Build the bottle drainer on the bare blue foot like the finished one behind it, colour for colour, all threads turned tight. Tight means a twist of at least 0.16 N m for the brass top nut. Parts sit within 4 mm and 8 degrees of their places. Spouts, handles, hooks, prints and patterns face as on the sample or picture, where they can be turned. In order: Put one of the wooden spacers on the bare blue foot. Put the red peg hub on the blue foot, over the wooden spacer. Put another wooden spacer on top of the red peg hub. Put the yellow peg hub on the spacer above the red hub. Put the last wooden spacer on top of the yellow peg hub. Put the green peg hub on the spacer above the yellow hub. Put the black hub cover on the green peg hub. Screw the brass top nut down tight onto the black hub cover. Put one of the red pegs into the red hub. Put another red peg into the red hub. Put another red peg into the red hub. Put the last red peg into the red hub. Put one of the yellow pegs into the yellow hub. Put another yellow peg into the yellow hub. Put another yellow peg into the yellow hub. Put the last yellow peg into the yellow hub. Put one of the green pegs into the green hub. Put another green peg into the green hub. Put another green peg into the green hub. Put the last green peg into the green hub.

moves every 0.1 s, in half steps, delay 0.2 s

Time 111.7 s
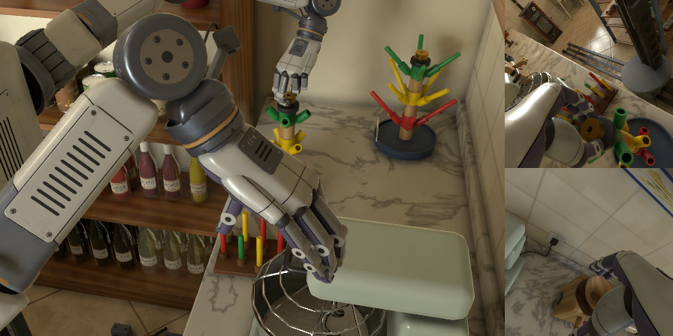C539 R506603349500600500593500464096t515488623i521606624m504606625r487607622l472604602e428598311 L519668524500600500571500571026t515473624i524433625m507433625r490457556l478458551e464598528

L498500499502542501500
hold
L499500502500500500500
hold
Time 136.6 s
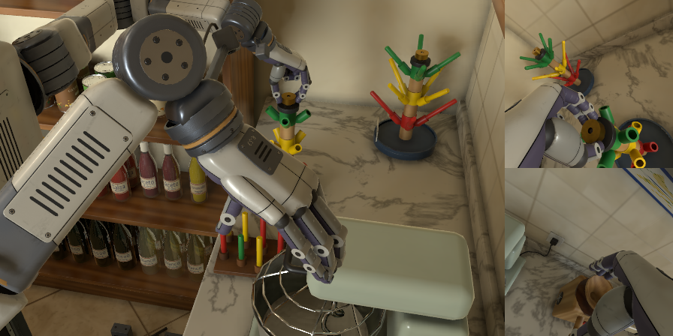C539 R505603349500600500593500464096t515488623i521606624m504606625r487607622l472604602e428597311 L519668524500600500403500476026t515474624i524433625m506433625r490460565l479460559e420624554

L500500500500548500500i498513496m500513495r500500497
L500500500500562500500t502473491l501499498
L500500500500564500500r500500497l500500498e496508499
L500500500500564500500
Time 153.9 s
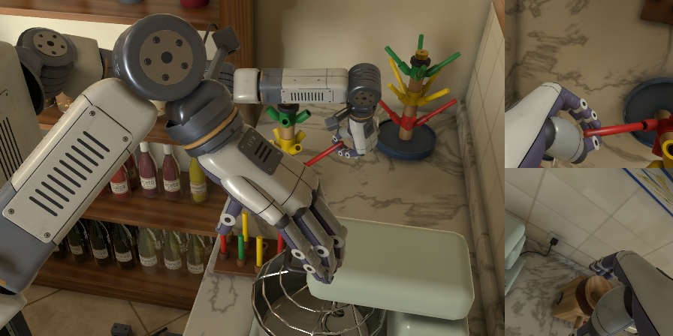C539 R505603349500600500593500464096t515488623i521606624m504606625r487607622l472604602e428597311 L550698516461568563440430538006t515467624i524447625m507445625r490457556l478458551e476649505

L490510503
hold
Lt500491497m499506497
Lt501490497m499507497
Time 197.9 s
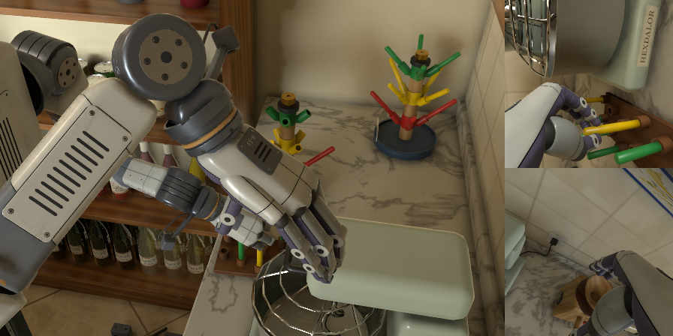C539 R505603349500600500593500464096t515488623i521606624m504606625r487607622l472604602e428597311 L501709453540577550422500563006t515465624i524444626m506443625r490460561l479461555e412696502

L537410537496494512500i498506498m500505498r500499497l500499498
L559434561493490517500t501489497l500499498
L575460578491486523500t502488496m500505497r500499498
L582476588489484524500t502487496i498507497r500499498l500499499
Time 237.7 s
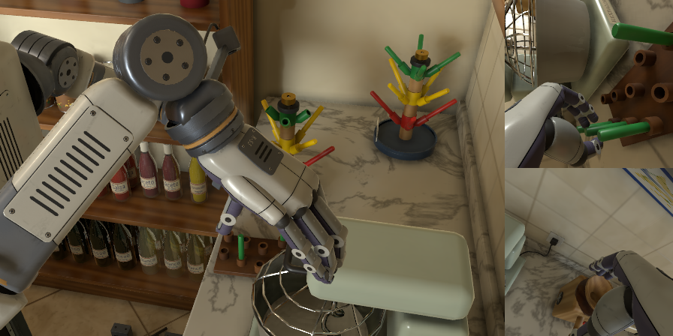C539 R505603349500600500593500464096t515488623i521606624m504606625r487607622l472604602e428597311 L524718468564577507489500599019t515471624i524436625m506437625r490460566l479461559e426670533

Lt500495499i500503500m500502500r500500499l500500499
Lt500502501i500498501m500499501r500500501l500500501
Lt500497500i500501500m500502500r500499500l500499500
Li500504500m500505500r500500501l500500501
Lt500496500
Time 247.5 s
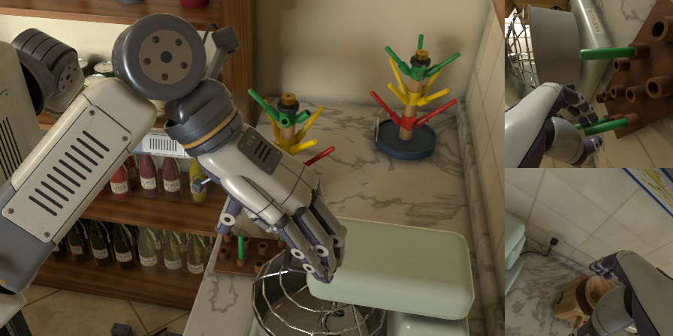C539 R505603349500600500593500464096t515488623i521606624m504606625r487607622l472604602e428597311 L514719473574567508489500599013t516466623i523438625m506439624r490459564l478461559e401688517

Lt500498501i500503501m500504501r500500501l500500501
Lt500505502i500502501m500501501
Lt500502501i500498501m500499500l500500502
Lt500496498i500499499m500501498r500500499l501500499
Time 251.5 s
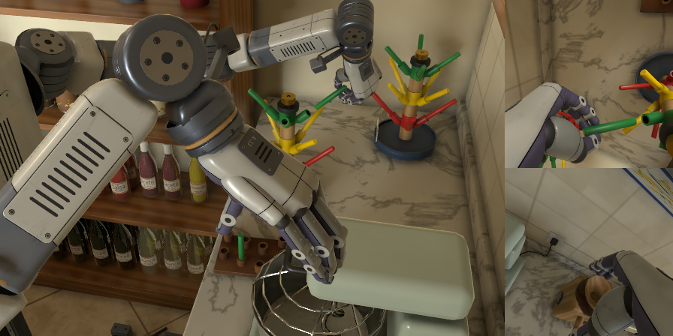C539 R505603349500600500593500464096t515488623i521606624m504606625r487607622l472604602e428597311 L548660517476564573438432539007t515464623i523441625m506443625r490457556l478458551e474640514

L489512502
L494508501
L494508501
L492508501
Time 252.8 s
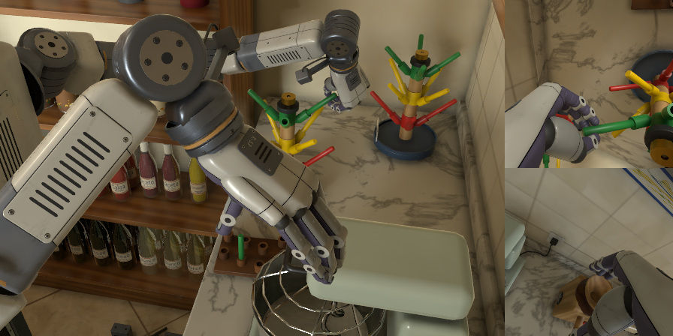C539 R505603348500600500593500464096t515488623i521606624m504606625r487607622l472604602e428597311 L543665517478563574438432539006t514464623i523442625m506443625r490457556l478458551e470643519

L477524508t503483494
L474526508
L481518509
L491510506
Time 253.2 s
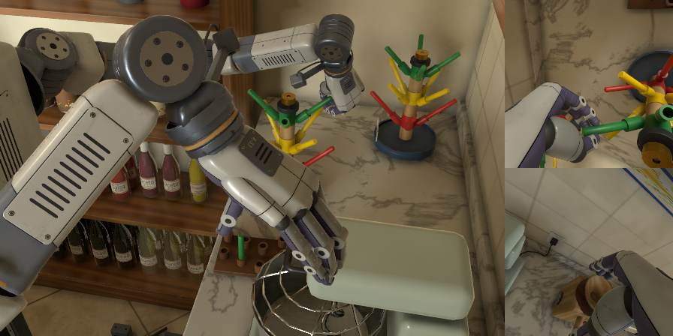C539 R505603348500600500593500464096t515488623i521606624m504606625r487607622l472604602e428597311 L540668518478563575438432539006t514464624i523443625m507443625r490457556l478458551e466645522

L499504504
L505498504502496501500
Lt505482494m499509496
L500498503500498500500
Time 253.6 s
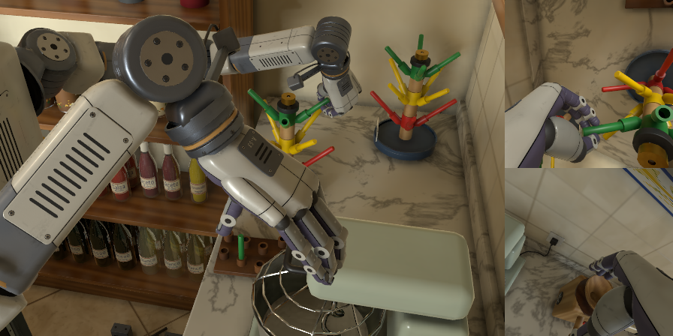C539 R505603348500600500593500464096t515488623i521606624m504606625r487607622l472604602e428597311 L539668519477563574438432538006t514464624i524443625m507443625r490457556l478458551e467645522

hold
hold
Lt503487496i499506498m499507497
L502500501t501496499i500502499m500503499
Lt500501500i500499500m500499500
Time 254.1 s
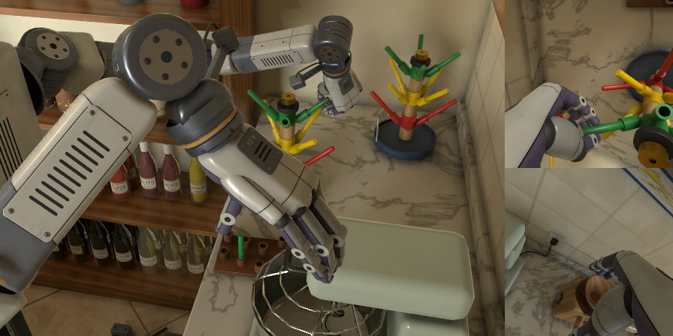C539 R505603349500600500593500464096t515488623i521606624m504606625r487607622l472604602e428597311 L539668519476563574438432538006t515464624i524442625m506443625r490457556l478458551e467645522

L503498500t500503500i500497500m500497500
L504496498t500505500i500495500m500495500
L506494495t500514500i501487500m500486499r500502504l500502504
L506486482t500511500i500489500m500488500r500501503l500501503
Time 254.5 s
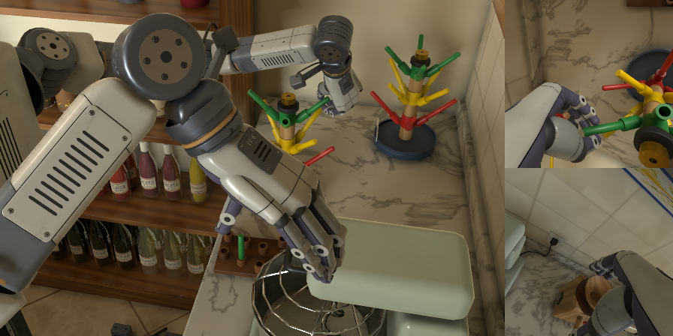C539 R505603349500600500593500464096t515488623i521606624m504606625r487607622l472604602e428597311 L540668519476563574437432538011t515466624i524440625m506441625r490457556l478458551e467644521

L505482466498500499500r500502507l501502506
L501496441497502490500r500500504l501501502
L495518422493506482500r500500504l500500502
L490544413489508474500r500500502l500500502
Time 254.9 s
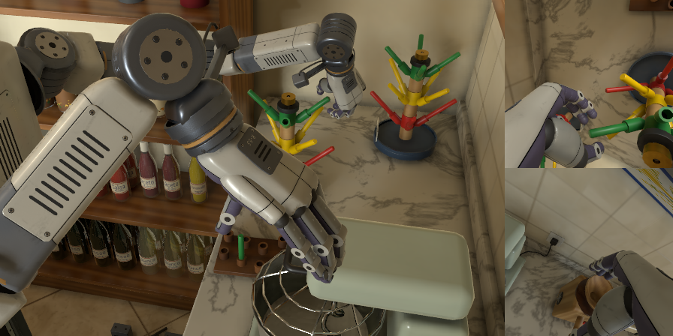C539 R505603349500600500593500464096t515488623i521606624m504606625r487607622l472604602e428597311 L541665514477564574437433538034t514478624i524429625m506428625r490459561l478460555e469645519

L483562415485508469500r500500502
L479574417485508466500r500500502
L478576419485508466500r500500502l500500502
L479576417485508469500r500501501
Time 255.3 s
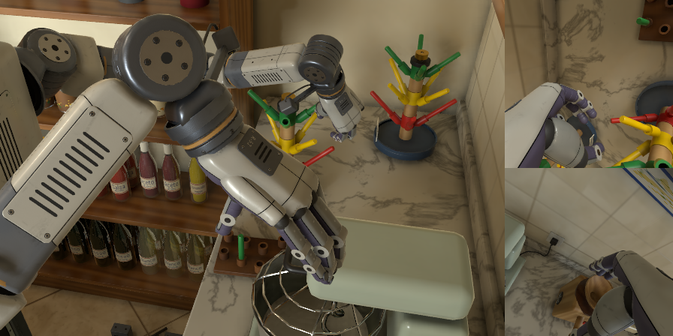C539 R505603349500600500593500464096t515488623i521606624m504606625r487607622l472604602e428597311 L539675496494572569428449546035t514478624i524428625m506428625r490459564l478461558e463654520

L481574419485508469500
L480576416485510469500l501500501
L481576419487510468500
L481574421487508468500
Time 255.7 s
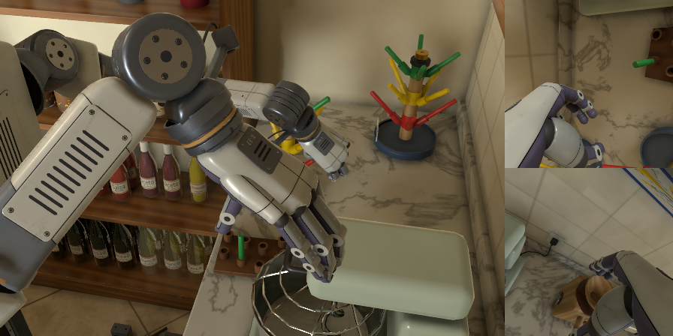C539 R505603349500600500593500464096t515488623i521606624m504606625r487607622l472604602e428597311 L536691479515577561421471555035t514478624i524428625m506428625r490460566l478461559e454665520

L482570427487508470500
L484556441489506477500
L488542456490506483500
L495522476
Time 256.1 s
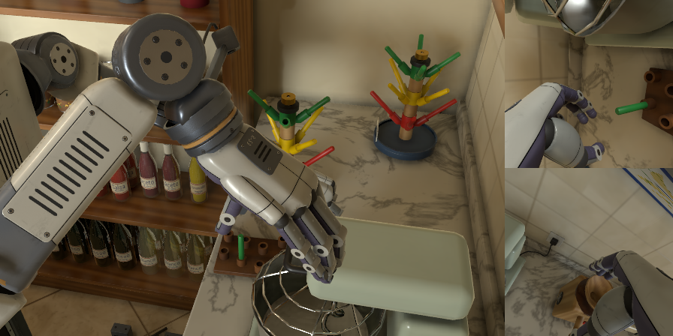C539 R505603349500600500593500464096t515488623i521606624m504606625r487607622l472604602e428597311 L533705463535577553421493561035t514478624i524428625m506428625r490460566l479461560e446675517

hold
L500500500501500498500
hold
L500500500
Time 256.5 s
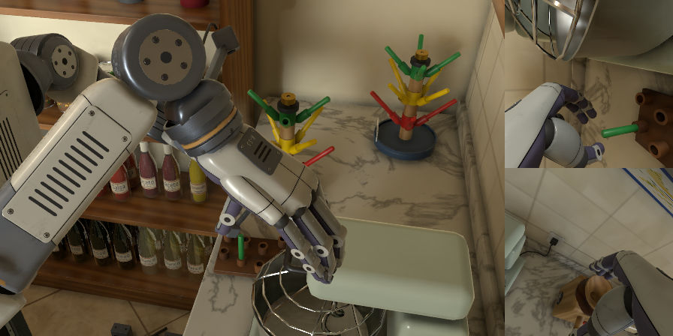C539 R505603349500600500593500464096t515488623i521606624m504606625r487607622l472604602e428597311 L532709459540577550422500563035t514478624i524428625m506428625r490460566l479461560e444677516

L502504501t501496500i500504500m500505500
L507518508i500509500
L510534513i500504500m500505500
L511540516t500497500i500504500m500505500
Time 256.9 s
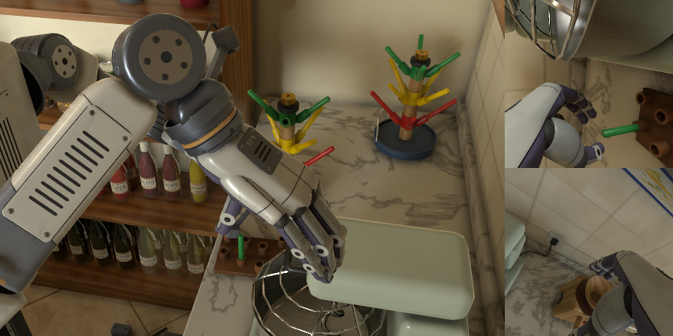C539 R505603349500600500593500464096t515488623i521606624m504606625r487607622l472604602e428597311 L532710459541576550422500563031t515476624i524430625m506430625r490460566l479461560e444677516

L510538513t500497500i500502500m500504500
L507526510t500497500
L504514505t500497500
Lt500499500m500502500l500500499
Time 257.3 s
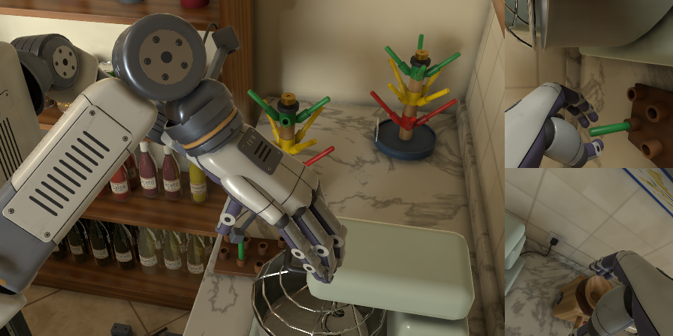C539 R505603349500600500593500464096t515488623i521606624m504606625r487607622l472604602e428597311 L535718462540577550422500563021t515472624i524436625m506436625r490460566l479461560e443678516

Lt500494499i499503500m500504499r500500498l500500498
Lt500499500i499500500m500501500r499500500l500501500
Lt500495499i499502500m500502499r500500499l500500499
Lt500498501i500504501m500504501r500500501l500500501
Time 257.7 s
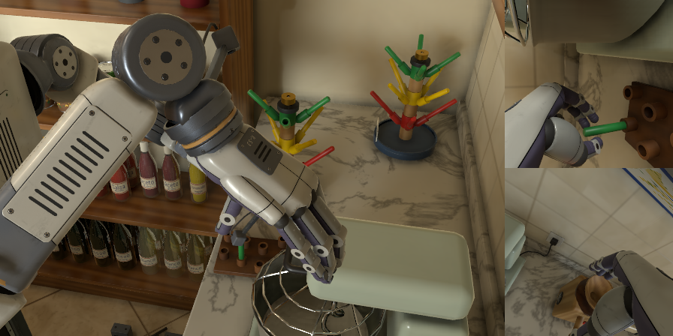C539 R505603349500600500593500464096t515488623i521606624m504606625r487607622l472604602e428597311 L535718462541576550422500563015t515469624i524438625m506439625r490460565l479461559e443678516

Li501503501r500500501
Lt500498501i501505500m500504501
Lt499500500i500507499m500501499
L502500501
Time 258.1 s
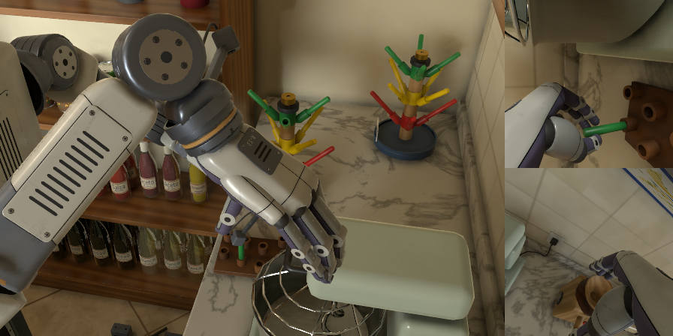C539 R505603349500600500593500464096t515488623i521606624m504606625r487607622l472604602e428597311 L535718462541576550422500563010t515467625i524441626m506442626r490460566l479461560e443678516

Lt500497499i500501499m500502499
Lt501491498i499501499m500504499r500500499l500500499
Lt502488497i499502499m500505499r500500497l501500497
L500496500m500505498
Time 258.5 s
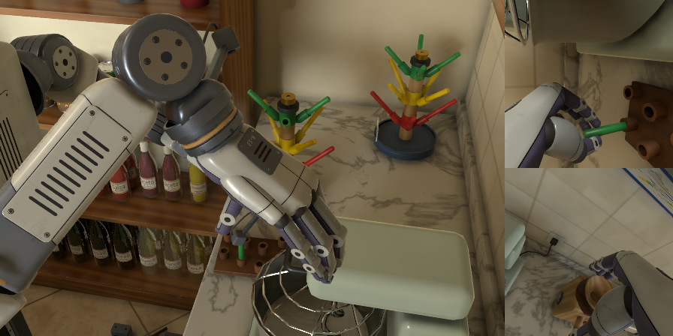C539 R505603349500600500593500464096t515488623i521606624m504606625r487607622l472604602e428597311 L535718462540577550422500563008t515467625i524444625m506443625r490460566l478461559e443678516

L500478500t501491498i499504499r500500497
L500454500i499505498r500500497l501500498
L501426506499496502500m500506497l501500498
L500410517495492504500t500491497r500500497l500500498
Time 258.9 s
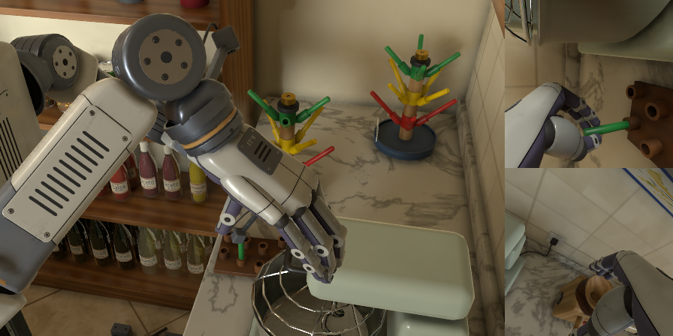C539 R505603349500600500593500464096t515488623i521606624m504606625r487607622l472604602e428597311 L535714462541576550422500563007t516465625i524444626m506443626r490460562l479461556e444677517

L498408543491484508500t500490497r500500497l500500498
L496416569486474515500l500500498
L497422585483468517500t500489496m499506497r500499498l500499498e511454538
L497424588483468517500t500488496m499507497r500499498l500499498
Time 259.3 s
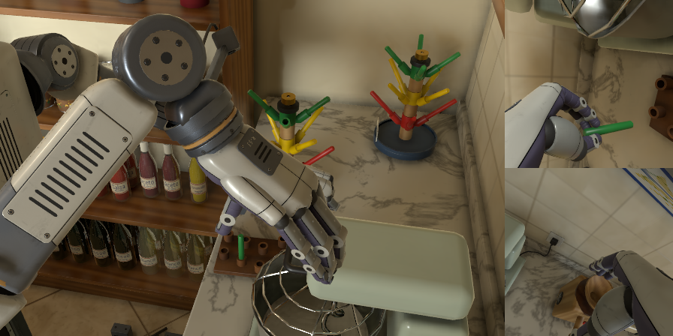C539 R505603349500600500593500464096t515488623i521606624m504606625r487607622l472604602e428597311 L534696470531581549416499554006t516465625i524445625m507444625r490460559l479461554e447671522

L497426588484468518500
L497426585484468518500i499505499r500499499l500499499
L499424586483466517500
L497424588483466517500
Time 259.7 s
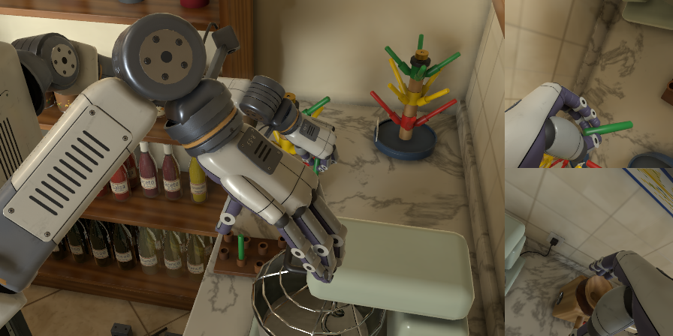C539 R505603349500600500593500464096t515488623i521606624m504606625r487607622l472604602e428597311 L533682488509590543406493534006t516465624i524444625m506444625r490459557l478459552e448661529

L496426589484466518500r499498499l500499499
L496426589484468518500
L496426589483468517500
L496426589483468517500e512440521
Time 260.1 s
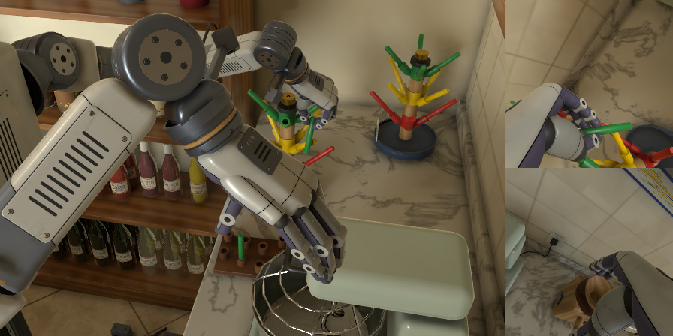C539 R505603349500600500593500464096t515488623i521606624m504606625r487607622l472604602e428597311 L531666505489594532402484513006t516465624i524445626m506444625r490458556l478458551e450653533

L496428589484468518500e506416532
L495432591484468518500e498406536
L494444595484466518500e498420526
L494466595484466515500e503448512
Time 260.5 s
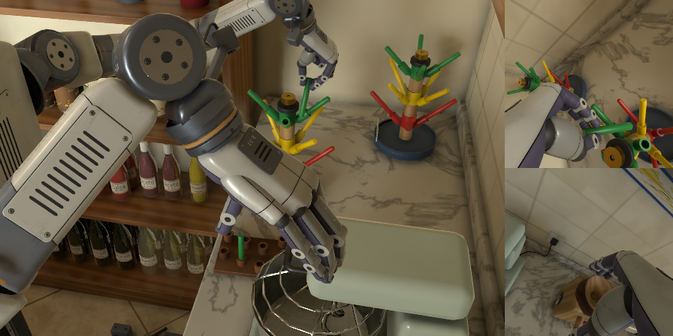C539 R505603349500600500593500464096t515488623i521606624m504606625r487607622l472604602e428597311 L530652523472595515404472493006t516465624i524445626m506444625r490457556l478458551e452638538

L494494595484468515500e501464508
L495518598484468515500e502478504
L496536599485468516500e508488496
L495548591485472516500
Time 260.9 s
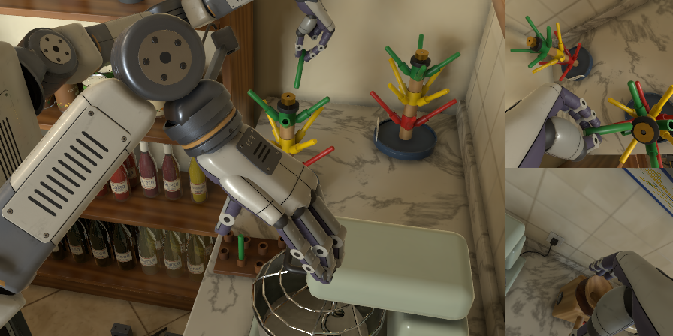C539 R505603349500600500593500464096t515488623i521606624m504606625r487607622l472604602e428597311 L528648542459591495412460475006t516465624i524445626m506444625r490457556l478458551e452629540

L492550554490480510500
L492544514495488506500
L495528494
hold
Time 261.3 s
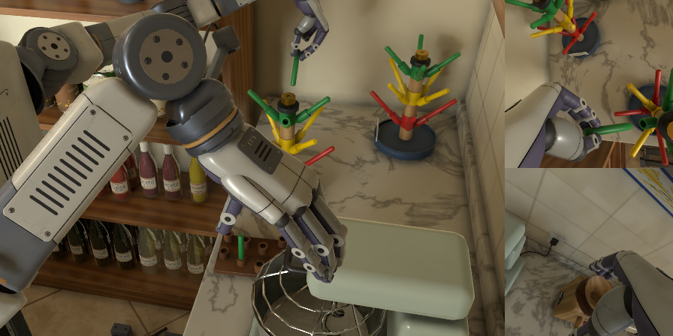C539 R505603349500600500593500464096t515488623i521606624m504606625r487607622l472604602e428597311 L526658554454586481421450466006t516465624i524445626m506444625r490457556l478458551e453630540

hold
hold
hold
Lt499489496i499504498m500508496
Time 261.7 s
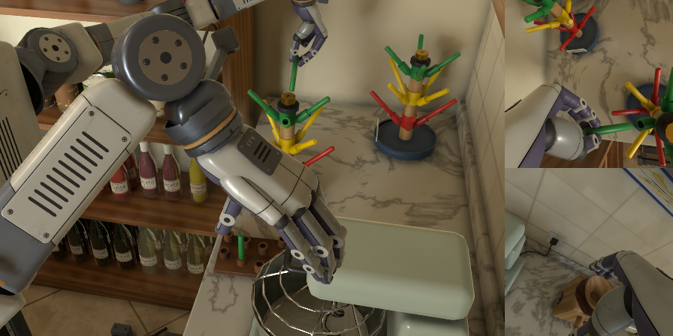C539 R505603349500600500593500464096t515488623i521606624m504606625r487607622l472604602e428597311 L526659553453586481421450465006t516465624i524445626m506444625r490457556l478458551e452630540

L497508498498498499500
L491518488492496497500
L490522483490496497500
L494516488
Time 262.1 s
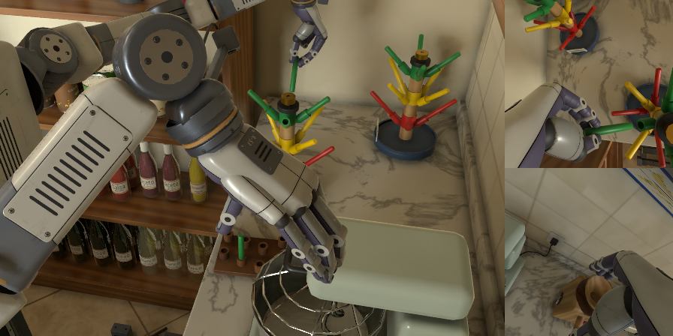C539 R505603349500600500593500464096t515488623i521606624m504606625r487607622l472604602e428597311 L525661552454586479421450465006t515465624i524445625m507444625r490457556l478458551e450630541

L499510492
L500506493
L499508492
L497508490
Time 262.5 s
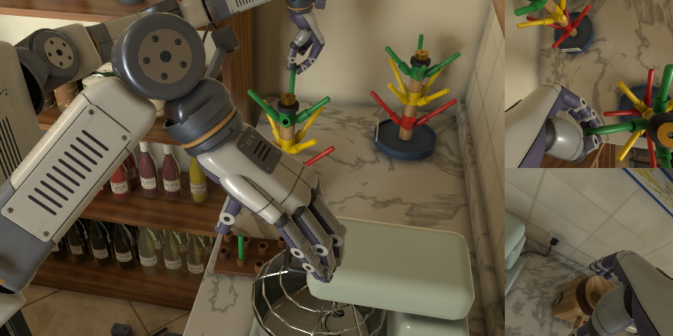C539 R505603349500600500593500464096t515488623i521606624m504606625r487607622l472604602e428597311 L524663550455586476421449466006t515465624i524445625m507444625r490457556l478458551e448631542

L499508492
L499506494
Lt500489497i500502499
hold
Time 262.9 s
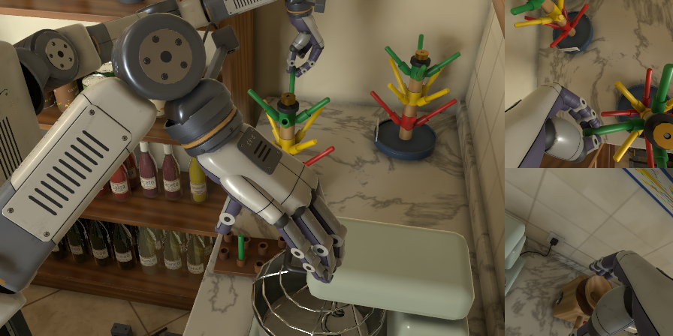C539 R505603349500600500593500464096t515488623i521606624m504606625r487607622l472604602e428597311 L524664549455586476421450466006t515466624i523445625m507444625r490457556l478458551e447631543

hold
L499504494t501483495i499505499m499510495
L499508492t502480493i499506498m499511494
L498514486m499512494
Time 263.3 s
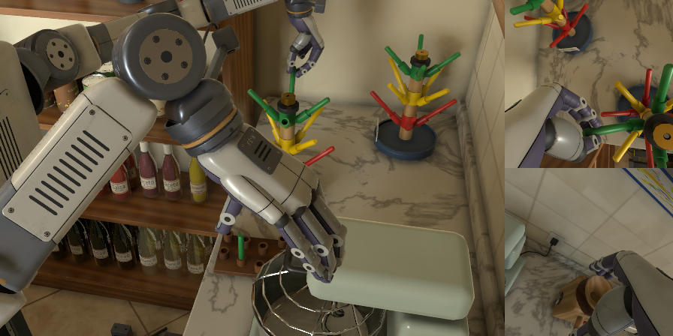C539 R505603349500600500593500464096t515488623i521606624m504606625r487607622l472604602e428597311 L524665549455586476421449466006t515465624i524445625m507444625r490457556l478458551e447631543

L499520482
L498526476
L497528473
L498522479
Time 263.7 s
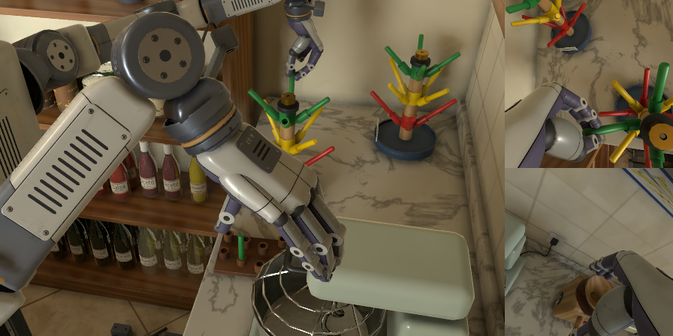C539 R505603349500600500593500464096t515488623i521606624m504606625r487607622l472604602e428597311 L523667546456586476421450466005t515465624i524446625m507444625r490457556l478458551e446632543

L500512487
L501504496
L502500501
L504500501500504500500
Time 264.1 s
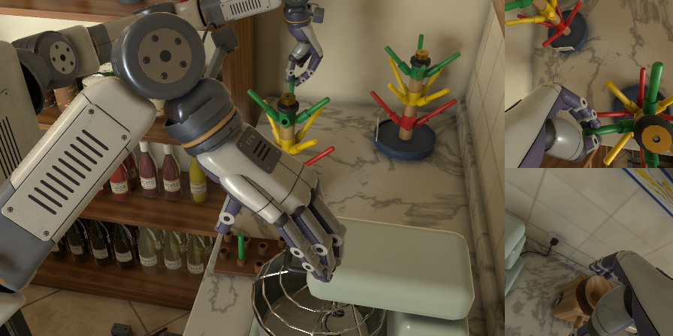C539 R505603349500600500593500464096t515488623i521606624m504606625r487607622l472604602e428597311 L523668545456586476421450466005t515465624i524446625m508444625r490457556l478458551e445633544

L506500499500506500500
L504500498
L503500500500502500500
hold
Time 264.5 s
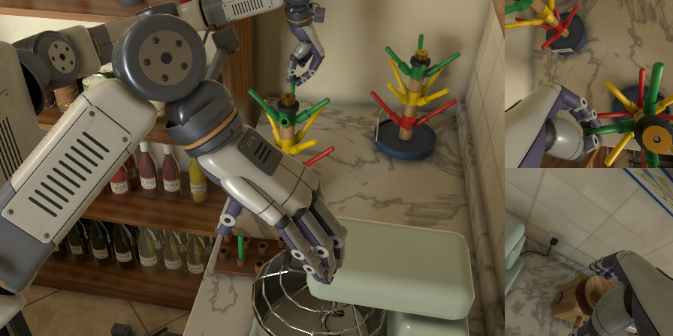C539 R505603349500600500593500464096t515488623i521606624m504606625r487607622l472604602e428597311 L524668545455586477420449468005t515465624i524446625m508444625r490457556l478458551e447633543

L500500500
Lt503480492i498504498m498513493
hold
Lt502485495i499503499m498510495
